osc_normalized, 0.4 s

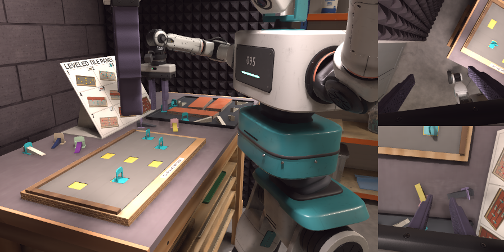R 312 -449 987, 0 1 -100, 78 -63 0, 40. L 458 268 1193, 0 0 -100, 0 -100 0, 128. Base. Camera 475 686 1277, -23 -92 -31, -97 24 -1

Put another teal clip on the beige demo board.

[-0.236, -0.633, 0.002, -0.016, -0.005, -0.021, 0.38, 0.000, 0.000, 0.000, 0.000, 0.000, 0.000, -1.00, 0.000, 0.000, 0.000]
